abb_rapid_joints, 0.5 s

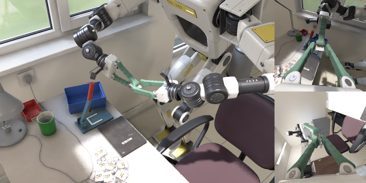R joints 99 4 -59 64 -58 27 -49, 592 194 303, -25 93 -26, 7 -25 -97, 3. L joints 101 70 -76 110 -27 31 -113, 584 222 310, 24 -91 -34, -97 -26 0, 39. Torso joints 396. Camera 1147 889 1044, -48 -58 -66, -79 61 3
T_ROB_R: MoveAbsJ [99.2,4.4,-59.4,64.1,-58.3,27.1,-49.3], vmax, fine, tool0;
T_ROB_R: g_MoveTo 3.3;
T_ROB_L: MoveAbsJ [101.3,70.5,-75.8,109.9,-26.6,30.7,-112.5], vmax, fine, tool0;
T_ROB_L: g_MoveTo 38.6;
Set_torso [395.5];

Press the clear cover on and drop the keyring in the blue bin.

T_ROB_R: g_MoveTo 0.0;
T_ROB_L: g_MoveTo 59.8;
